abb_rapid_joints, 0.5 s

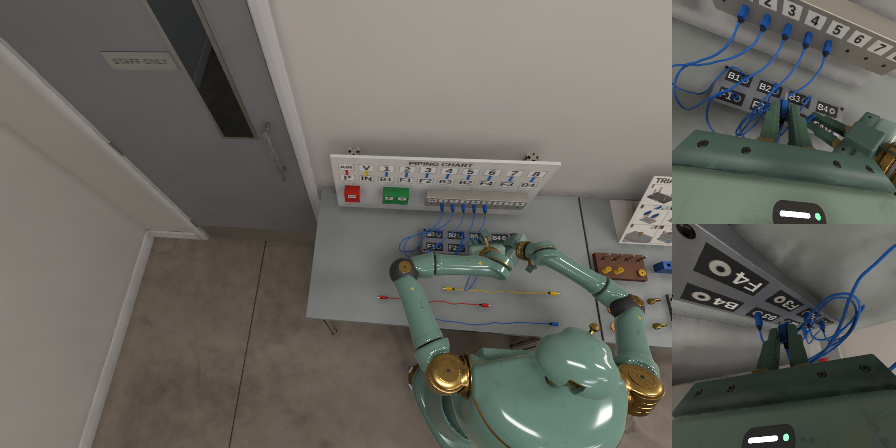R joints 65 27 -68 95 77 -61 18, 557 9 90, 36 62 -70, -86 51 1, 13. L joints 93 26 -89 115 81 -115 -48, 535 84 180, 67 8 -74, 12 -99 0, 13. Torso joints 321. Base. Camera 3 442 1520, 39 11 -91, 8 -99 -8
T_ROB_R: MoveAbsJ [65.1,26.7,-68.2,94.9,76.8,-60.5,18.2], vmax, fine, tool0;
T_ROB_R: g_MoveTo 13.0;
T_ROB_L: MoveAbsJ [92.5,26.5,-89.3,115.2,81.2,-115.3,-47.8], vmax, fine, tool0;
T_ROB_L: g_MoveTo 13.1;
Set_torso [320.9];
Set_base [0.0,0.0,0.0];

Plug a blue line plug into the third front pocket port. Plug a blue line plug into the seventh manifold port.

T_ROB_R: MoveAbsJ [63.2,24.8,-68.8,91.8,74.3,-58.0,16.2], vmax, fine, tool0;
T_ROB_R: g_MoveTo 0.3;
T_ROB_L: MoveAbsJ [92.5,26.5,-89.3,115.2,81.2,-115.3,-47.9], vmax, fine, tool0;
T_ROB_L: g_MoveTo 0.1;
Set_base [0.0,-0.1,0.0];
